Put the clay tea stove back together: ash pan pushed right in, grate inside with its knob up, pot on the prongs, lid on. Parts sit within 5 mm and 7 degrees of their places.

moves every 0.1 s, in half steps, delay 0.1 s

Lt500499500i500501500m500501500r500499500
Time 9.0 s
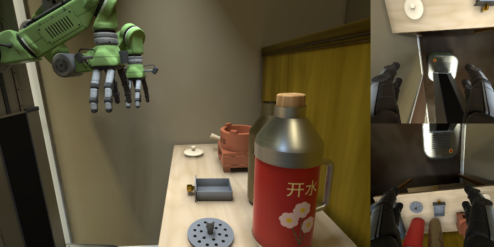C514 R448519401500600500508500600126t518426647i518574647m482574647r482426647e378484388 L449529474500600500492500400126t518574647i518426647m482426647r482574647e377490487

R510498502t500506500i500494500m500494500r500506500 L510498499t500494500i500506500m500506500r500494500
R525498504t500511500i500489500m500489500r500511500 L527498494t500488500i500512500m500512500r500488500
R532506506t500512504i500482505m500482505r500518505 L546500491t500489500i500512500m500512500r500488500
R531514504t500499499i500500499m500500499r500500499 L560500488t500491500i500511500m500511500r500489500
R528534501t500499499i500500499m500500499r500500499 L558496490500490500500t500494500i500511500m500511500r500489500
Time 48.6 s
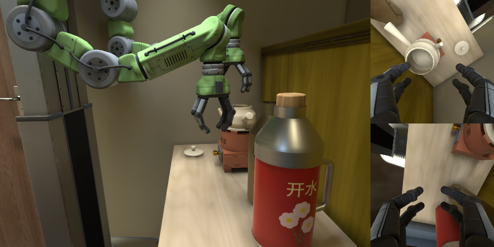C514 R518540408500600500596500526035t518475646i518525647m482525646r482475646e444496401 L543518469501600499424501565088t518554647i518450647m482449647r482550647e473484487

Lt500492500i500511500m500511500r500489500
Lt500492500i500512500m500511500r500488500
Lt500492500i500510500m500511500r500490500
Lt500492500i500505500m500505500r500495500 B496497504
Lt500491500i500504500m500505500r500496500 B486490514
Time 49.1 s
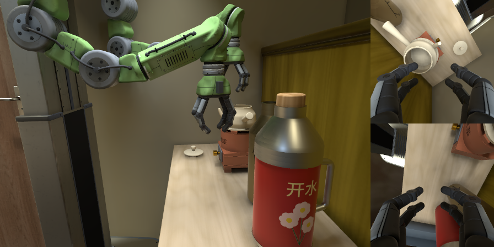C514 R518540408499600500596500526035t518475646i518525647m482525646r482475646e443496400 L543518469500600500424500564060t518542647i518466647m482465647r482534647e472483487

Lt500499500i500503499m500503499r500497499 B474481525
Lt500491498i500517496m500518496r500483496 B467476531
Lt500497500i500501500m500501500r500499500 B468477530
Lt500495501r500503501 B478484521
Lt500499501
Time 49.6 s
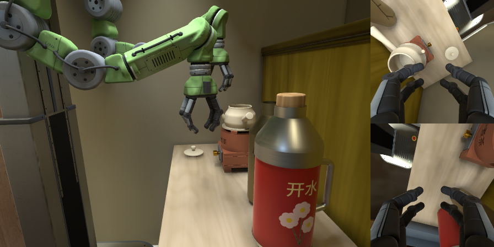C514 R505540408500600501594500535035t518475646i518525647m482525646r482475646e432496394 L524517471501600500418501557042t518533646i518475646m482474646r482525646e453483483

hold
Li500498500m500499500
hold
hold
hold
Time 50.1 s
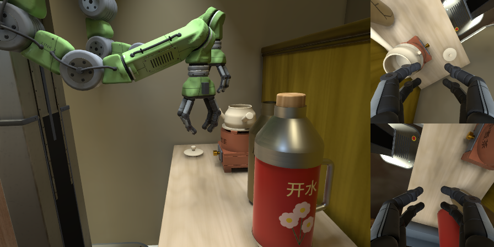C514 R508541410499600500593501536035t518475646i518525647m482525646r482475646e433496394 L527519473499600500417500556047t518532647i518469647m482469647r482531647e454483483

hold
hold
hold
hold
R503500503 L497520511
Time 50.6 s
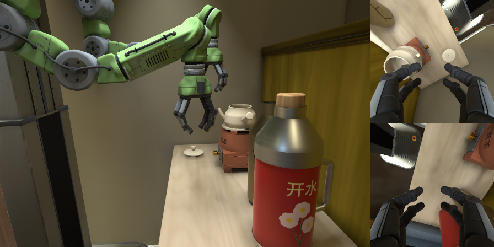C514 R506540408500600500593500536035t518475646i518525647m482525646r482475646e433496394 L524518471500600500417500556047t518532647i518468647m482469647r482531647e454483483

L482538519e478524509
L472560529e465532515
L469578537e461538517
L470592541
L471598543
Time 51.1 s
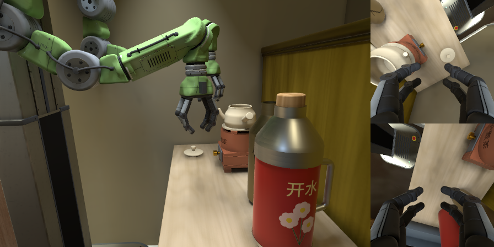C514 R506540409500600500593500536035t518475646i518525647m482525646r482475646e433497394 L520533479500600500417500556047t518532647i518468647m482469647r482531647e445493487

L474600543
L473600541
R497500500 L471596540500500500500
L470596538
L470594538
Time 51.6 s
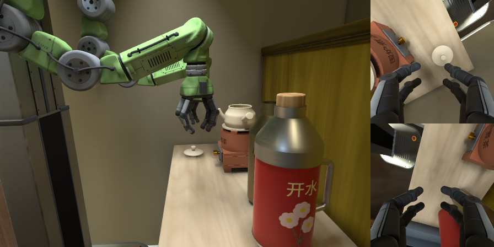C514 R506540409499600500593500536035t518475646i518525647m482525646r482475646e433497394 L513561490499600499418500557047t518532647i518468647m482469647r482531647e435505490

L473588533
L481568523
L488546514
L494522505
hold
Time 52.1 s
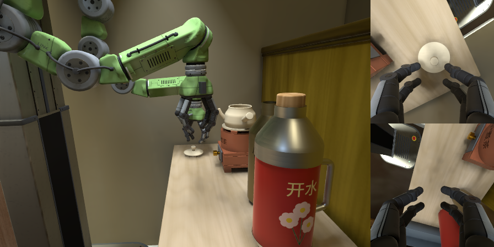C514 R506540409500600500593500536035t518475646i518525647m482525646r482475646e433497394 L508580497499600499417500557047t518532647i518468647m482469647r482531647e431510491

L497498500
hold
hold
hold
L496512498500502500500t500494500i500506500m500506500r500494500
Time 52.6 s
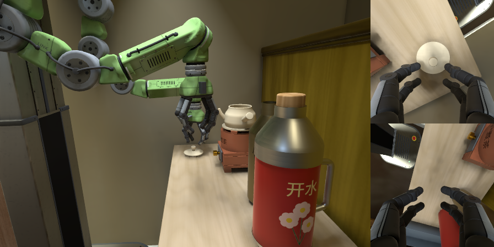C514 R506540409500600500593500536035t518475646i518525647m482525646r482475646e433497394 L508580497500600500418500557047t518532647i518468647m482469647r482531647e431510491

L494526497t500488500i500511500m500512500r500488500
L494532497t500487500i500512500m500513500r500487500
L497528497t500487500i500512500m500513500r500487500
L499516499i500512500m500511500r500489500
Lt500497500i500505500m500506500r500494500
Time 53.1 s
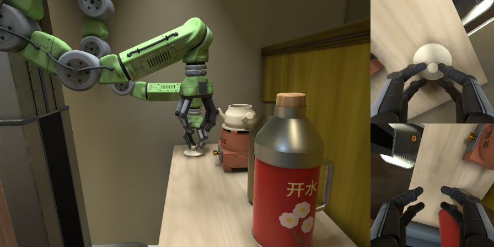C514 R506540409500600500593500536035t518475646i518525647m482525646r482475646e433497394 L507587496500600500418500557017t518516647i518483647m482484647r482515647e431511491

Lt500495498i500505498m500505498r500495498
Lt500486494i500517492m500515492r500485492
L497500500t500479489i500528485m500526485r500475485
Lt500477488i500532483m500525485r500475485
Li500532483
